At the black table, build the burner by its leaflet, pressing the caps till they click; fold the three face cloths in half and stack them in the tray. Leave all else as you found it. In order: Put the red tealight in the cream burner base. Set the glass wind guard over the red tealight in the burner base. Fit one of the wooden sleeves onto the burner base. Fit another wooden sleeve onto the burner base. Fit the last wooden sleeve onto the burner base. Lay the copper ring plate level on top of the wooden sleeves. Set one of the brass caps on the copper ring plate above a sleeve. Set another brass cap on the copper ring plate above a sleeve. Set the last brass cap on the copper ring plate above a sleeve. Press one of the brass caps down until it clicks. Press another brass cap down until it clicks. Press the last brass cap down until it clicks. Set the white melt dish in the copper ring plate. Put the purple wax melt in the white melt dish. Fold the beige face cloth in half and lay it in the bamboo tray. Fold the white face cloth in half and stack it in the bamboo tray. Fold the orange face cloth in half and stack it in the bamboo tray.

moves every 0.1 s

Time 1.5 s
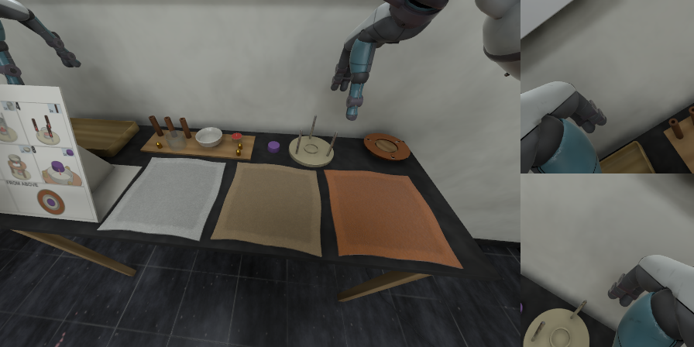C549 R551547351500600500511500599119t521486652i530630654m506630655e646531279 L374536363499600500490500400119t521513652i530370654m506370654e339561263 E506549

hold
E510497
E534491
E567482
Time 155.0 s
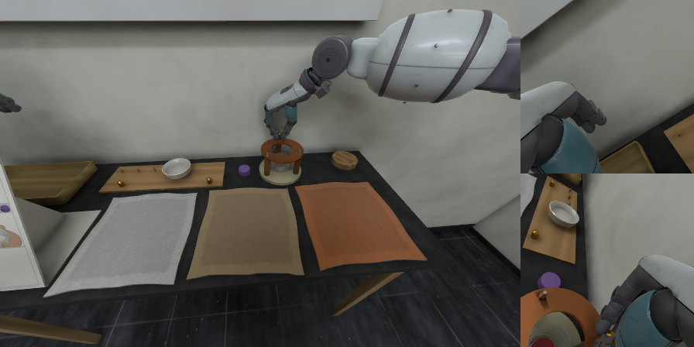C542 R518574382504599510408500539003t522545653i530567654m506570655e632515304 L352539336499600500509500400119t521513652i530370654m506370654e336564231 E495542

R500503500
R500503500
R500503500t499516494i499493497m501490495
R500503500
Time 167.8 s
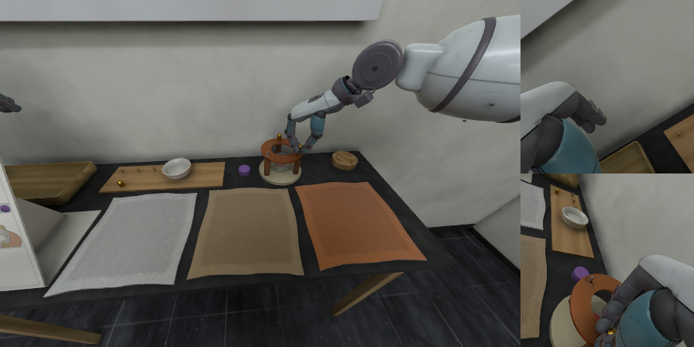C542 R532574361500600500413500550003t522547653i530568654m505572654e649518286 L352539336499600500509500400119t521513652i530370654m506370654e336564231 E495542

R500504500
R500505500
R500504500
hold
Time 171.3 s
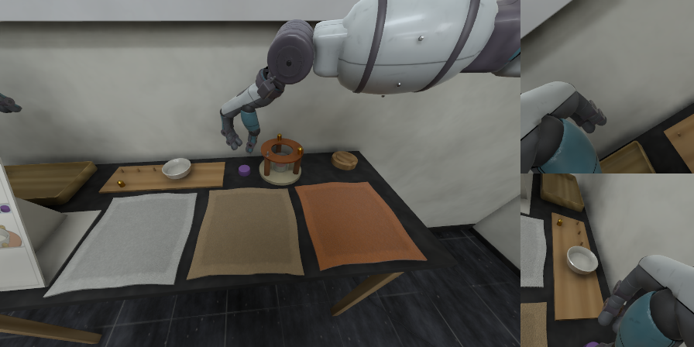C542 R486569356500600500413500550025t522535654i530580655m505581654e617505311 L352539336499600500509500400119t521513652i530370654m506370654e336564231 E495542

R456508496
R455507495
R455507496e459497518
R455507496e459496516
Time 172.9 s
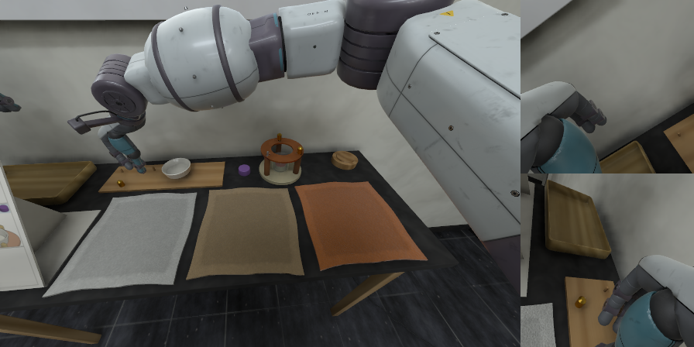C542 R410581349501600499413501550025t522535654i530580655m505581654e542505329 L352539336499600500509500400119t521513652i530370654m506370654e336564231 E495542

R459511496e464521500
R467517497e472536503
R476521498e481545505
R485519499e489538504
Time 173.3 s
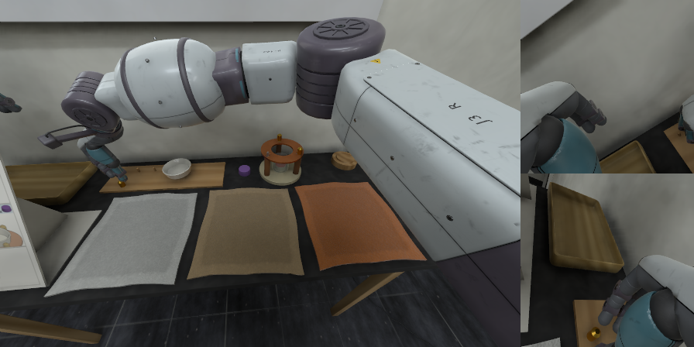C542 R393589347501600499413501550025t522535654i530580655m505581654e529519330 L352539336499600500509500400119t521513652i530370654m506370654e336564231 E495542

R491512500e494524502
R495505499e497510500
Re499503500
hold
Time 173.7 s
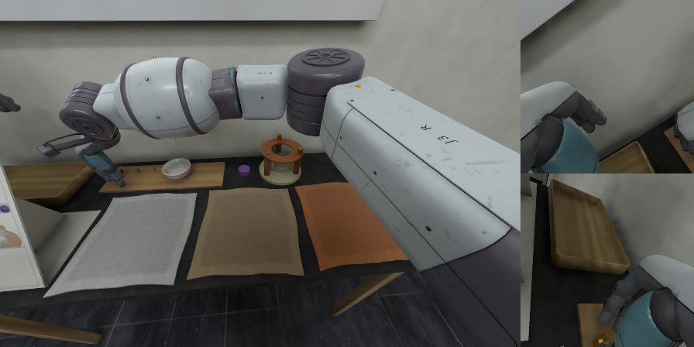C542 R390592347501600500413501550025t522535654i530580655m505581654e526525330 L352539336499600500509500400119t521513652i530370654m506370654e336564231 E495542

hold
hold
hold
R500501500
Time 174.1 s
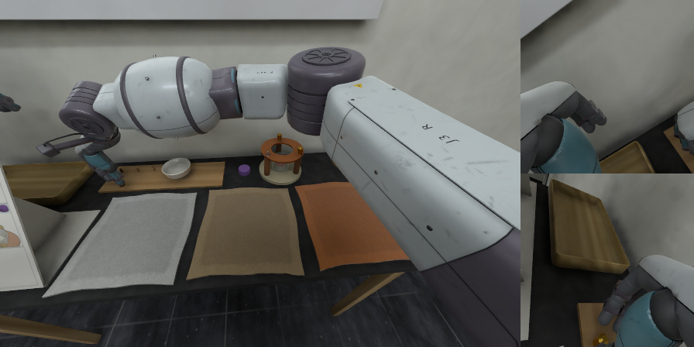C542 R390592347501600500413501550025t522535654i530580655m505581654e527525330 L352539336500600500509500400119t521513652i530370654m506370654e336564231 E495542

R499503501500499501500e501509501
R499505502e502517502
R500506502e502518502
R500507501e501515501
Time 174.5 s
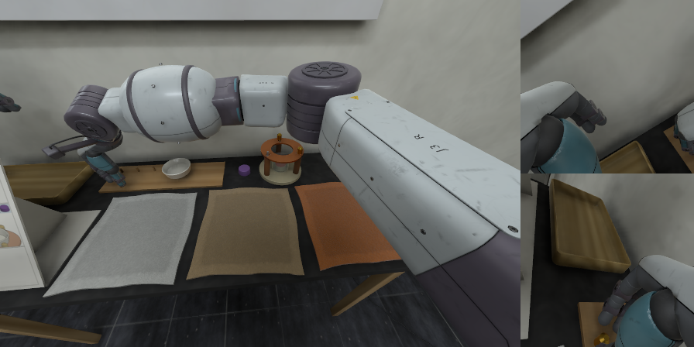C542 R390593348500600500413500549025t522535654i530580655m505581654e527531330 L352539336499600500509500400119t521513652i530370654m506370654e336564231 E495542

R499505500e500512500
R500506499e500515500
R500506500e501516501
R500505501e501512501
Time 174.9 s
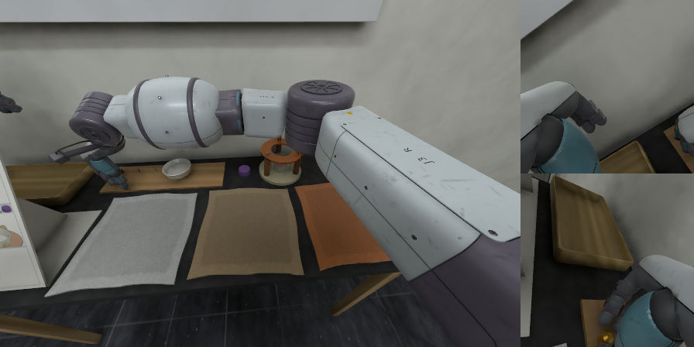C542 R390597348500600500413500549025t522535654i530580655m505581654e527538331 L352540336499600500509500400119t521513652i530370654m506370654e336564231 E495542

hold
hold
hold
R500500499
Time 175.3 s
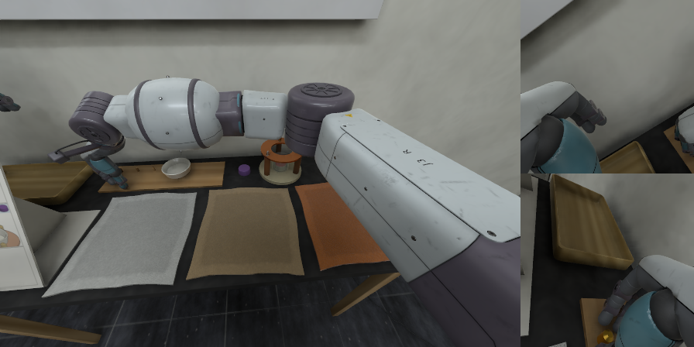C542 R390596348500600500413500549025t522535654i530580655m505581654e527538331 L352539336499600500509500400119t521513652i530370654m506370654e336564231 E495542

hold
Rt500503500i499497500m500498500
Rt500506500i499494500m500495500
Rt500506500i500494500m500495500
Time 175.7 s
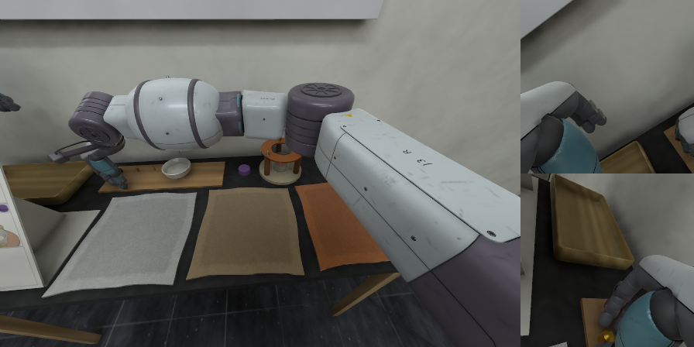C542 R390597348500600500413500549022t522537654i530579655m505580654e527538331 L352539336499600500509500400119t521513652i530370654m506370654e336563231 E495542

Rt500506500i500493500m500495500
Rt499506500i500493500m500495500
Rt499506500i500493500m500495500
Rt500500499i500498499m500495500
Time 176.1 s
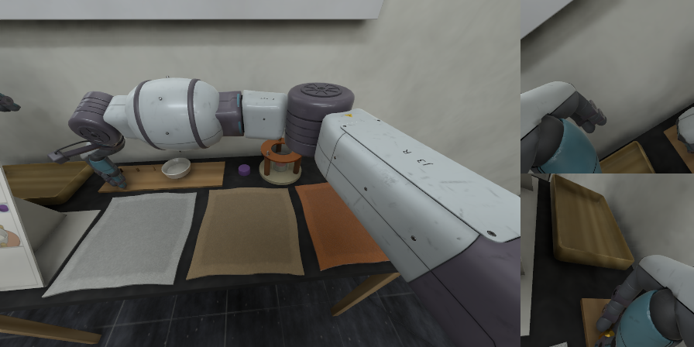C542 R390596348500600500413500549008t521544654i530571656m505572655e527538331 L352539336499600500509500400119t521513652i530370654m506370654e336563231 E495542

Rt501503499i500497499m500499500
Rt501508498i500494498m500499499
Rt501513497i500491498m501498499
Rt501515495i499489496m501496498
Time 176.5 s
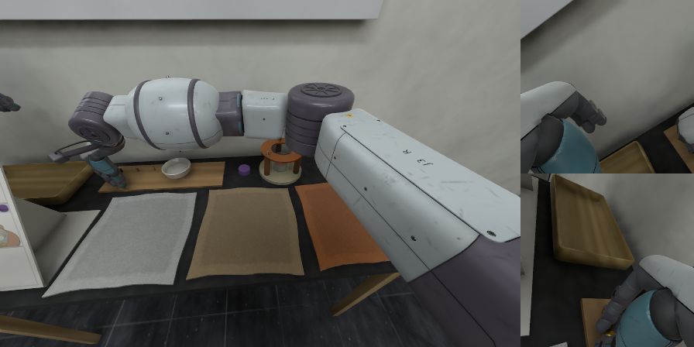C542 R390596348500600500413500549005t521545654i530569655m505572655e527538331 L352539336499600500509500400119t521513652i530370654m506370654e336564231 E495542

Rt501514496i499491497
Rm500495498
Rt502513496m500494497
hold
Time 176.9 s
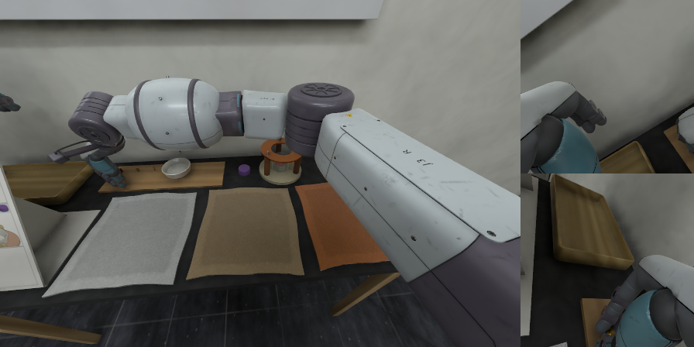C542 R390597348500600500413500549004t521546653i530568655m505572655e527538331 L352539336499600500509500400119t521513652i530370654m506370654e336564231 E495542

R500499500
R500492500
R501484500
R507478500
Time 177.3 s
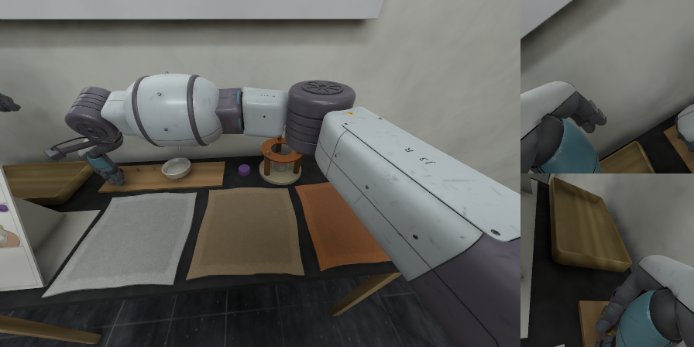C542 R390593348500600500413500549003t521546653i530568655m505572655e528536331 L352539336500600500509500400119t521513652i530370654m506370654e336563231 E495542

R515476501
R525481502e525488504
R533487503e533491505
R537490503e536494505
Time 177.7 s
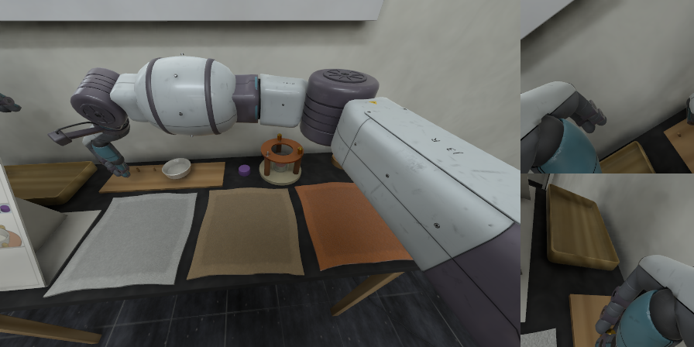C542 R400585349500600500413499549003t521546653i530568655m505572655e538532333 L352539336500600500509500400119t521513652i530370654m506370654e336564231 E495542

R537491502e536496504
R536490503e536494502
R537490503e536494501
R537490502e535496500
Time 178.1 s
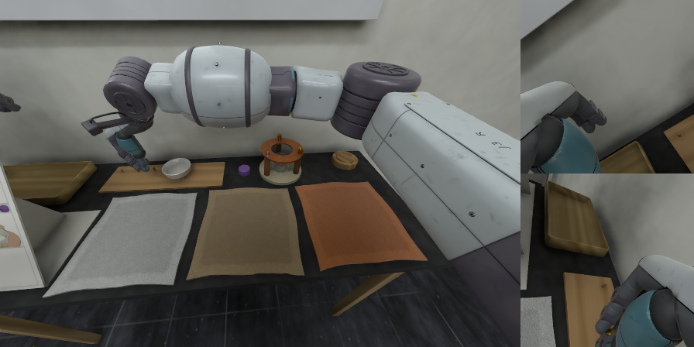C542 R416581350499600500413499549003t521546653i530568655m505572655e554530334 L352539336500600500509500400119t521513652i530370654m506370654e336564231 E495542

R537491502e535497499
R537491504e536494497
R537493504
R537493504
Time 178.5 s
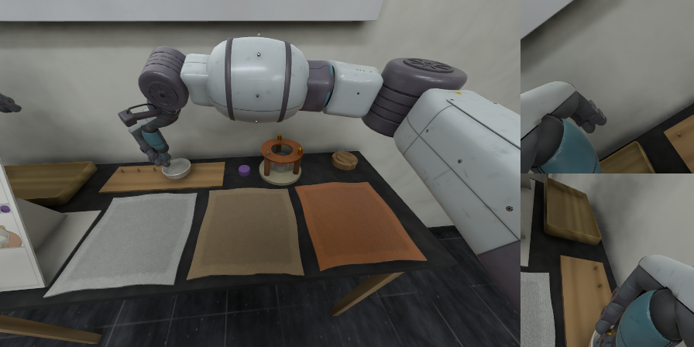C542 R432578351499600500413499549003t521546653i530567655m505572655e570529333 L352539336500600500509500400119t521513652i530370654m506370654e336564231 E495542

R537495504
R537494504e535497493
R537495504e534497492
R537494504e534499491
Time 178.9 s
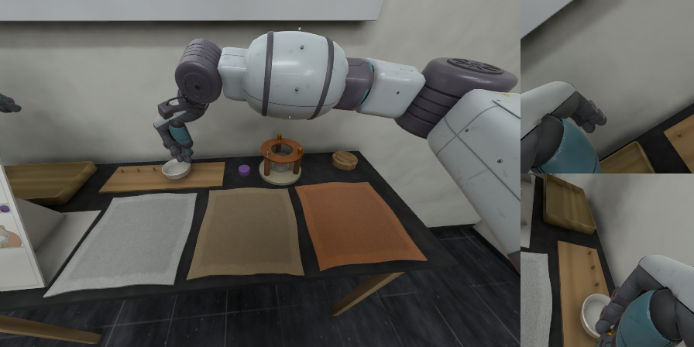C542 R448575352499600500413499549003t521546653i530567655m505572655e585529330 L352539336500600500509500400119t521513652i530370654m506370654e336564231 E495542

R538494504e535498489
R538494504
R537494504
R537495504
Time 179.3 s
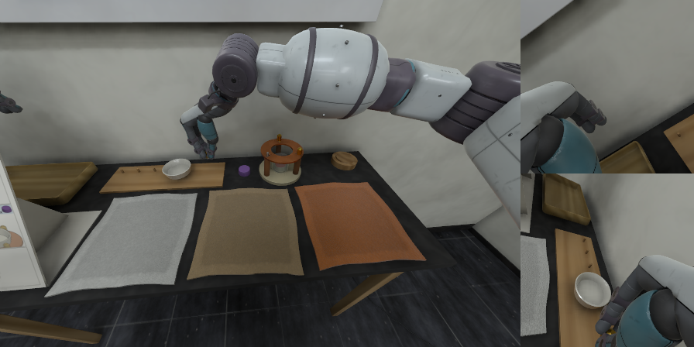C542 R465573354499600500413499549003t521546653i530567655m505572655e600529325 L352540336500600500509500400119t521513652i530370654m506370654e336564231 E495542

R537495504e531500486
R537495504e530498485
R537494504e532498483
R537493504
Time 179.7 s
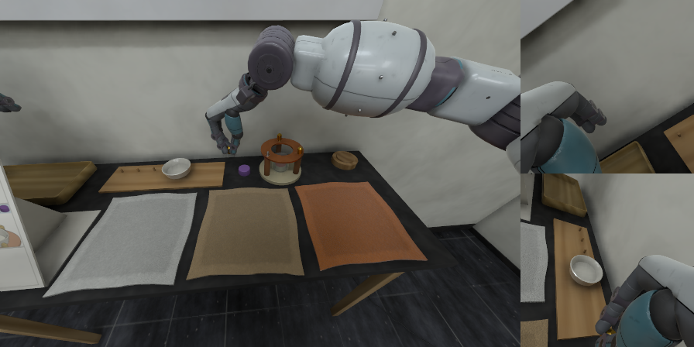C542 R481570356499600500413499549003t521546653i530567655m505572655e615529318 L352539336500600500509500400119t521513652i530370654m506370654e336564231 E495542

R537496504
R537500505
R537503506e527504481
R533505505e524502482
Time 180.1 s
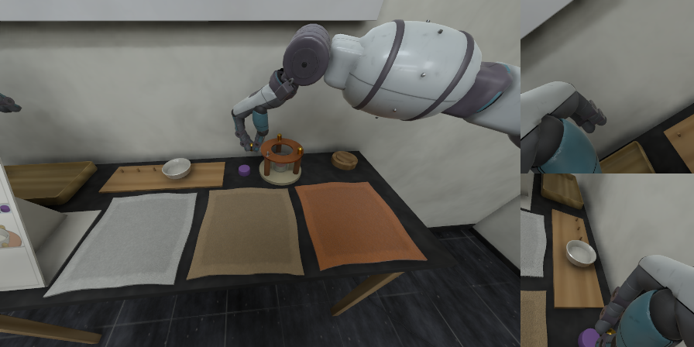C542 R495570357499600500413499549003t521546653i530567655m505572655e627531310 L352539336500600500509500400119t521513652i530370654m506370654e336564231 E495542

R527505504m501493497
R519504502
R512503502
R506501501
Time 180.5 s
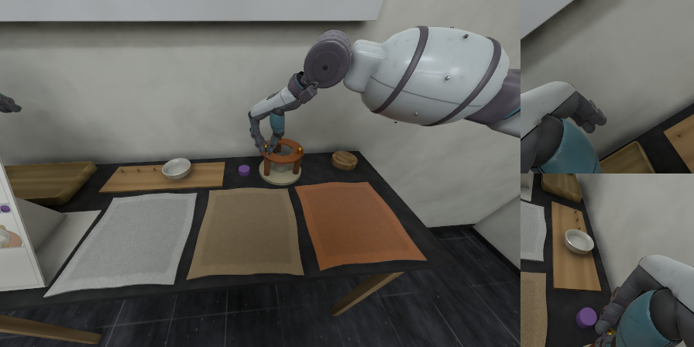C542 R506572359499600500413500549003t521546653i530567655m505572655e634532305 L352539336500600500509500400119t521513652i530370654m506370654e336564231 E495542

R502500500
hold
hold
R500500501
R500501501
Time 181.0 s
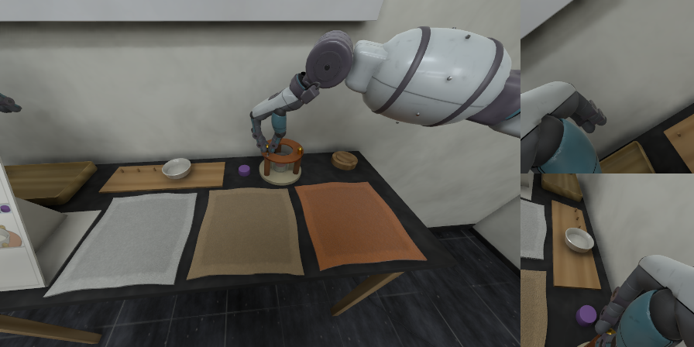C542 R507572359500600500413500549003t521546653i530567655m505572655e634532304 L352539336499600500509500400119t521513652i530370654m506370654e336564231 E495542

R501502501
R500503500
R500503500
R500504500
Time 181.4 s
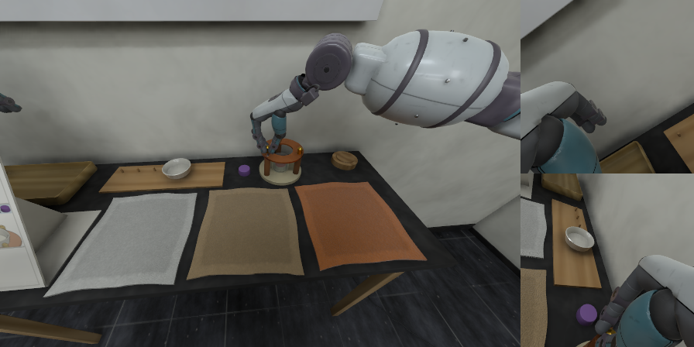C542 R507573359500600500413500549003t521546653i530567655m505572655e634533304 L352539336499600500509500400119t521513652i530370654m506370654e336564231 E495542

R500504500
R500504500
R500503500
R500503500
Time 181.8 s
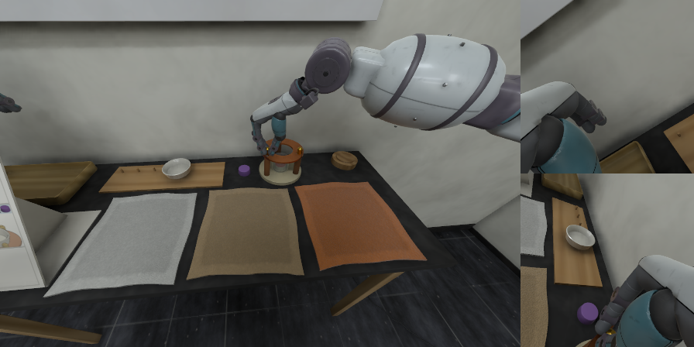C542 R507574359500600500413500549003t521546653i530567655m505572655e634534304 L352539336499600500509500400119t521513652i530370654m506370654e336564231 E495542

R500503500
hold
hold
Rm501492496
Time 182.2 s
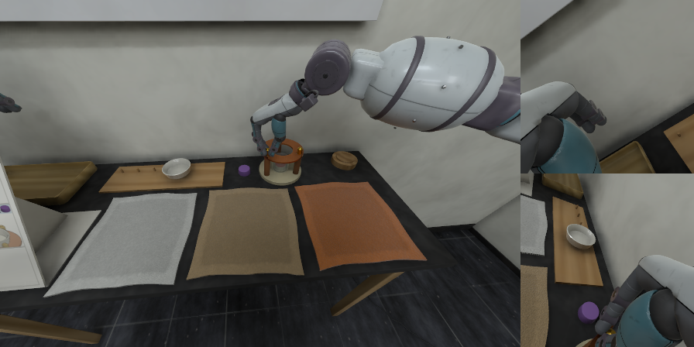C542 R507575359500600500413500549003t521546653i530567655m505572655e634534304 L352539336499600500509500400119t521513652i530370654m506370654e336564231 E495542

hold
Rt501506498i500497499m500496498
Rt500501500i500501500m500500501
Rt500499500m500501500
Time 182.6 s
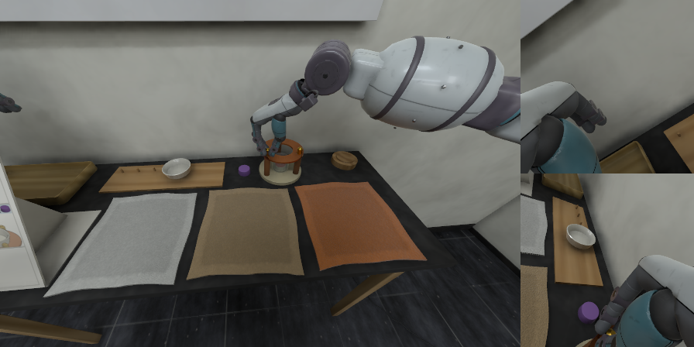C542 R507575359500600500413500549005t521545654i530568655m505573655e634534304 L352539336499600500509500400119t521513652i530370654m506370654e336564231 E495542

Ri500501500m500501500
Ri500501500m500501500
Rt500499500i500502500m500501500
Rt500496500i500506500m500505500
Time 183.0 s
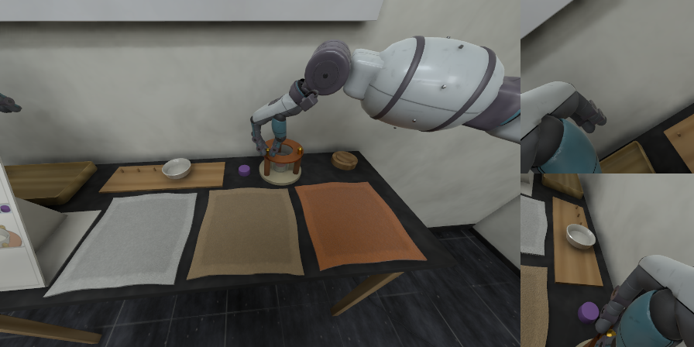C542 R507575359500600500413500549008t521543654i530569655m505575655e634534304 L352539336499600500509500400119t521513652i530370654m506370654e336564231 E495542

Rt501491499i499513500m501509499
hold
Rt501495500i500506500m501503500
Rt500499500m500499500
Rm500498500
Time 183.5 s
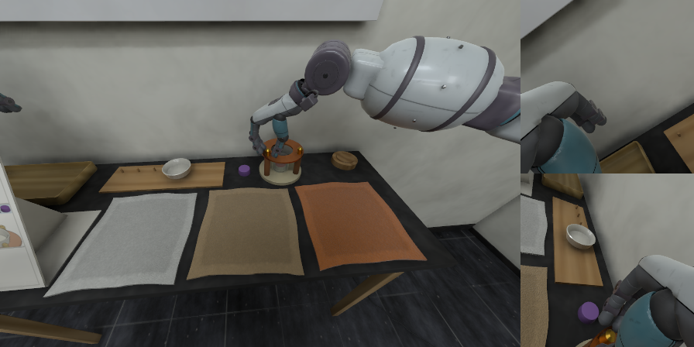C542 R507575359500600500413500549025t521535653i530581655m506581654e634534304 L352539336499600500509500400119t521513652i530370654m506370654e336564231 E495542

hold
hold
R500490500501500501500
R501481500501501502500
R502483501502502505500e508497493
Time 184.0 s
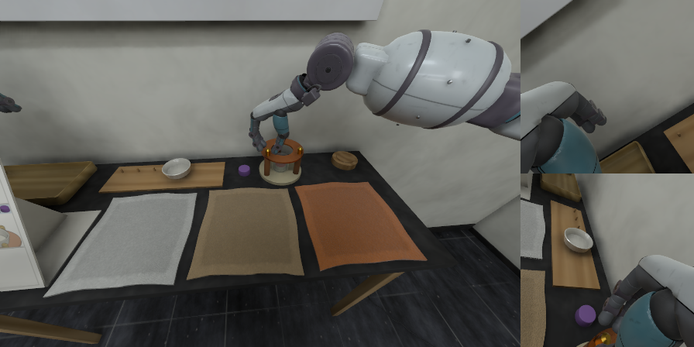C542 R507571359498600501413498550024t521536653i530581655m506581654e635533304 L352539336500600500509500400119t521513652i530370654m506370654e336564231 E495542

R503491502502503509500e513502488
R505496502503504511500
R505496502503504511500
R504498501503504511500
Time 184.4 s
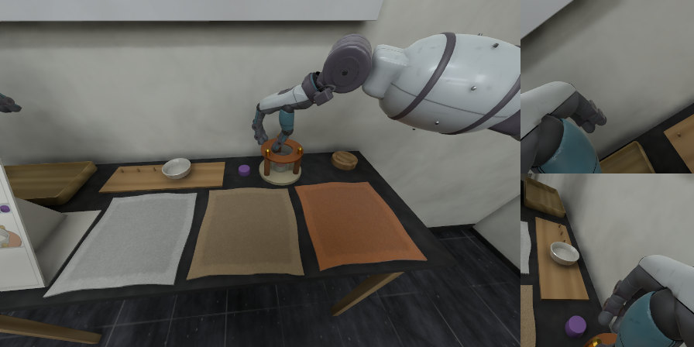C542 R508568360484599505417484554024t521536653i530581655m506581654e641535298 L352539336500600500509500400119t521513652i530370654m506370654e335564231 E495542

R503497502503504511500
R503497502503504511500
R504497502503504510500
R503499501502502506500
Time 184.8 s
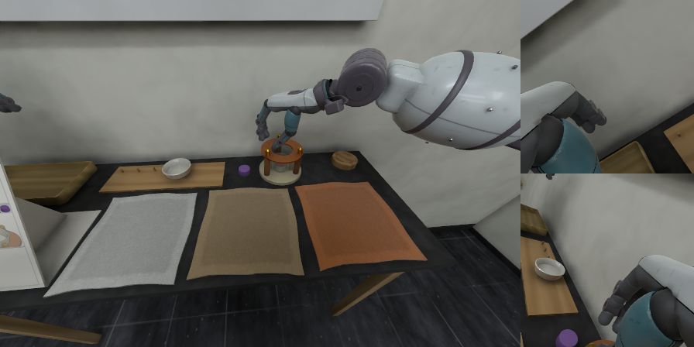C542 R509567361471595510424471557024t521536653i530581655m506581654e647540291 L352539336500600500509500400119t521513652i530370654m506370654e336564231 E495542

hold
hold
hold
hold
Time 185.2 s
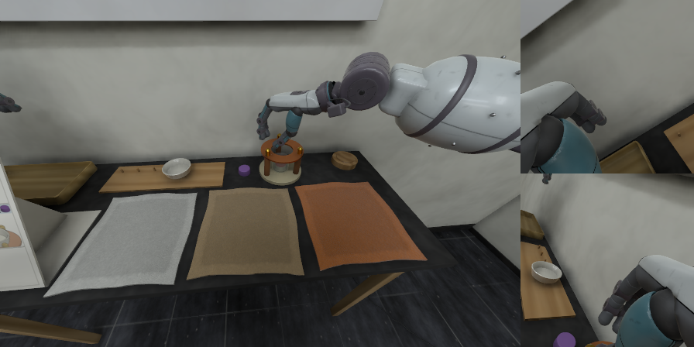C542 R509566361468594512425467558024t521536653i530581655m506581654e647540291 L352539336500600500509500400119t521513652i530370654m506370654e336564231 E495542

hold
Rt505502501i500505501m500501501
Rt534517497i501532501m499516505
Rt557540482i504567488m499556504
Rt556560461i506574475m500581490
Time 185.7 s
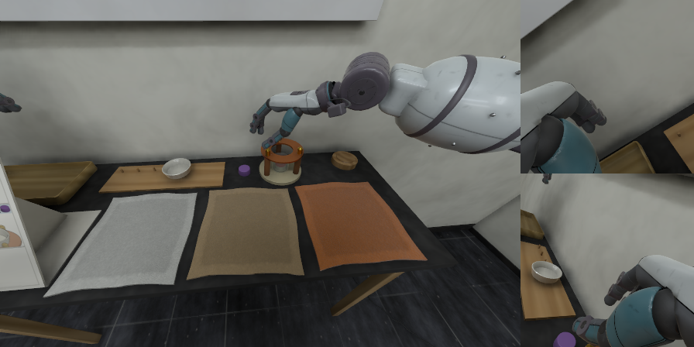C542 R509566361468594512425467558037t557552650i531615655m505603661e647540291 L352539336499600500509500400119t521513652i530370654m506370654e336564231 E495542

Rt525568448i505554472m501582470
Rt493556455i503527480m501549472
Rt484532474i501512490m501520484
Rt490510494i499500501m500503497
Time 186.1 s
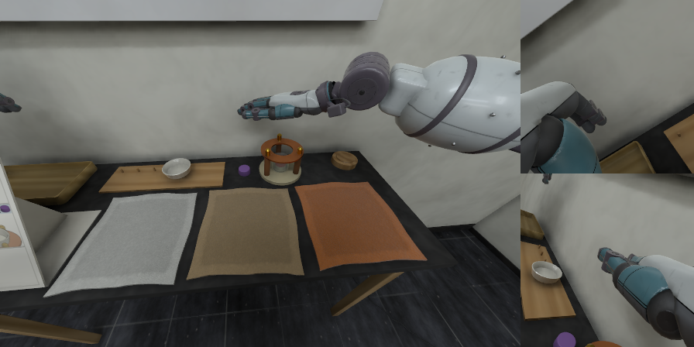C542 R509566361468594512425467558031t576626592i537672625m506684632e647540291 L352539336499600500509500400119t521513652i530370654m506370654e336564231 E495542

Rt498492507i492473521m499472517
Rt494474515i489433533m499415520
Rt480459514i491405523m502382479
Rt459451503i497423507m503408447
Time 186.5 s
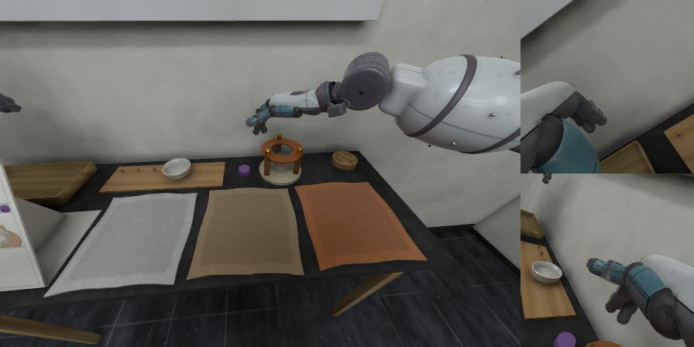C542 R509566361468594512425467558000t581607604i525608658m505595649e647540291 L352539336499600500509500400119t521513652i530370654m506370654e336564231 E495542

Rt452451498i500458497m504459449
Rt453451495i501487498m501492476
Rt459453491i500494499m500497492
Rt459451487i500495499m500500494
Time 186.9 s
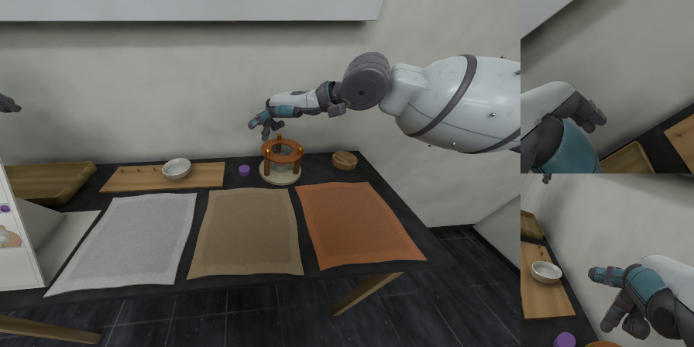C542 R509566361468594512425467558000t573604613i524574657m508553596e647540291 L352539336499600500509500400119t521513652i530370654m506370654e336564231 E495542

Rt461453489i499494499
Rt463452487
Rt463453488i498494498
Rt463452488
Rt464452489i497495499
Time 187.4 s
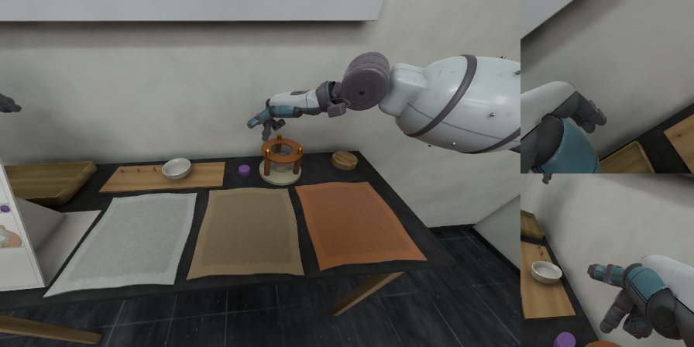C542 R509566361468594512425467558000t576605610i524573657m508554593e647540291 L352539336499600500509500400119t521513652i530370654m506370654e336564231 E495542

R500501500t460449489i496497498
R500502500t459448494i496497499
R500503500t458447495i496496499
R500503500t458447495i497496499
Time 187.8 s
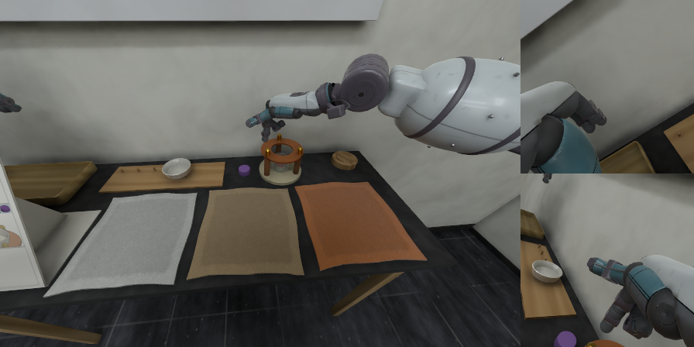C542 R509567361468594512425467558000t581607604i523574657m508554593e647541291 L352539336499600500509500400119t521513652i530370654m506370654e336564231 E495542

R500503500t458447495i497497499
R500502500t457446495i497498499
R500502500t455444493
R500503500t457446494i498497499
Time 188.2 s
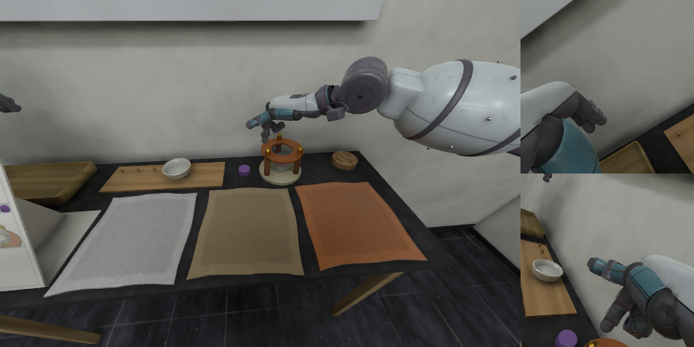C542 R509568361468594512425467558000t581607604i523574657m508554593e647541290 L352539336499600500509500400119t521513652i530370654m506370654e336564231 E495542

Rt456445494
Rt456446494
Rt456445494i499497499
Rt454444493
Rt454443492
Rt455445494i499497500
Rt455445494
Rt455444493
Rt453443492i499498500
Rt453443492
Rt454445493i500498500
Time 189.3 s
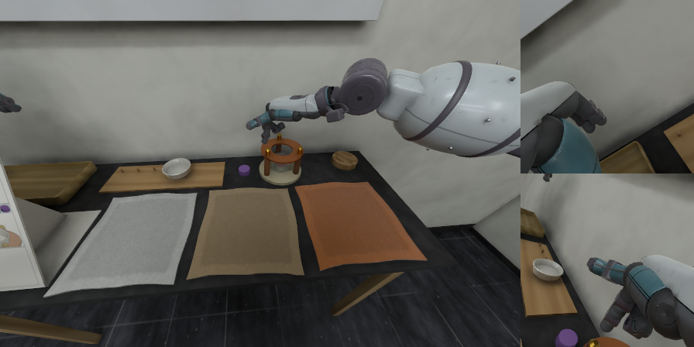C542 R509569361468594512425467558000t581607604i523575657m508554593e648541290 L352539336499600500509500400119t521513652i530370654m506370654e336564231 E495542

Rt454445493i500499500
Rt453444492
Rt452443492
Rt452443492
Rt453444493
Rt451443492
Rt453445493
Rt454444490
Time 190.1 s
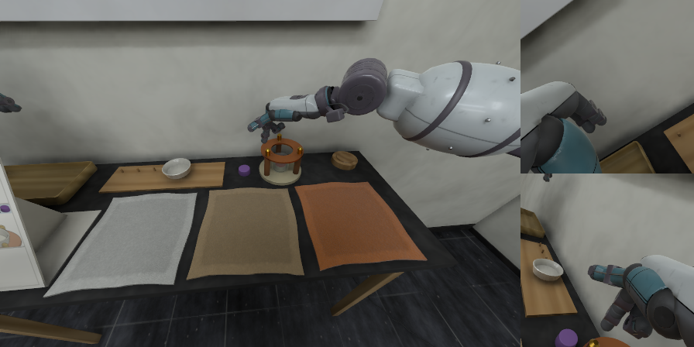C542 R509569361468594512425467558000t574604612i523577658m508554593e648541290 L352539336499600500509500400119t521513652i530370654m506370654e336564231 E495542

Rt459446485i500496499
Rt462448486
Rt463449486i499495499
Rt459446487i499498499
Rt457446492i498498499
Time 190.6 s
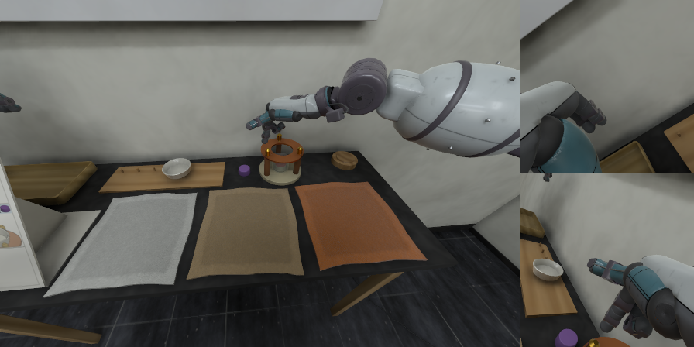C542 R509569361468594512425467558000t581607604i523575657m508554593e648541290 L352539336499600500509500400119t521513652i530370654m506370654e336564231 E495542

Rt456445493i499498499
Rt456445493i498500499
Rt455445494i498501499
Rt455445494i499501499
Rt453443492
Rt454445493
Rt454445493
Rt454444493
Rt454445493
Rt452443492
R500501499t452443492
R502502498t454445493i500501500
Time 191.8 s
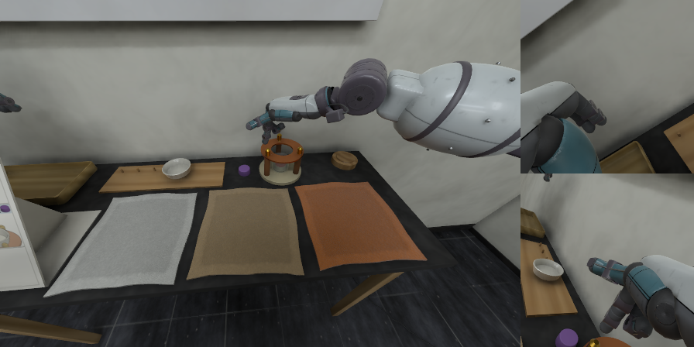C542 R509569361468594512425467558000t581607604i524573657m508554593e648541290 L352539336499600500509500400119t521513652i530370654m506370654e336564231 E495542

R503502497t454444492
R504502496t454445493
R504503496t452443492
R503503496t452443492
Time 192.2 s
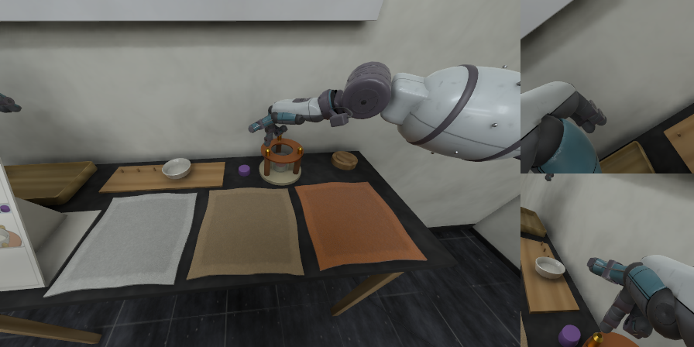C542 R511570359468594512425467558000t581607604i524573657m508554593e649542289 L352539336500600500509500400119t521513652i530370654m506370654e336564231 E495542

R503503496t453445493
Rt453445493
R501502499t453445493
R500503500t451443492
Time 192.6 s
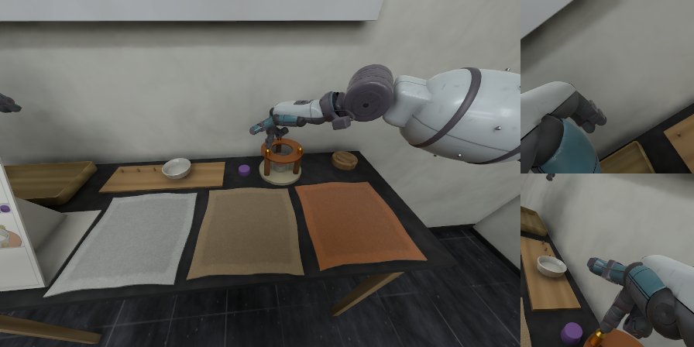C542 R511571359468594512425467558000t581607604i524573657m508554593e650542287 L352539336500600500509500400119t521513652i530370654m506370654e336564231 E495542

R500503500t453444492
R500503500t455446490
Rt457447486i500499499
R500502500t460451488i501496499
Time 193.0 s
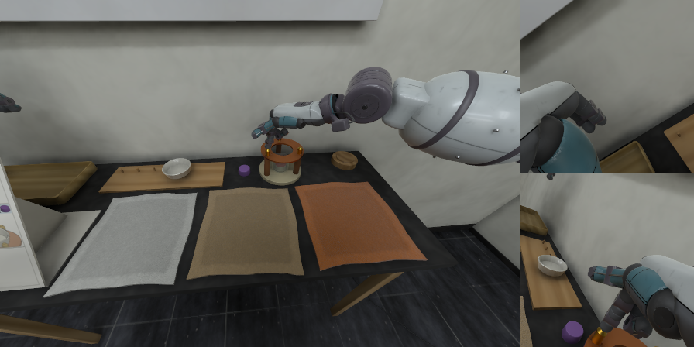C542 R511572359468594512425467558000t574604612i523575657m508554593e650543287 L352539336499600500509500400119t521513652i530370654m506370654e336564231 E495542

Rt458449486i501493498e500497500
R500501500t460452487i501491498
Rt460453488i502489498
R500501500t458451487i502488497
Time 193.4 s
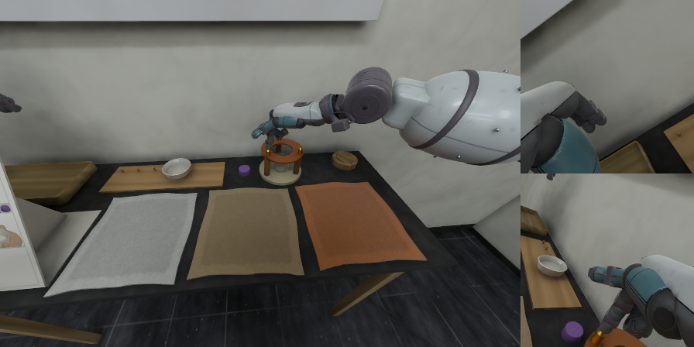C542 R511572359468594512425467558000t573604612i524572657m508554593e650542287 L352539336500600500509500400119t521513652i530370654m506370654e336564231 E495542

Rt459453489i502486496
Rt460453488i502485496
Rt460454489i503484495
Rt460454489i503483495
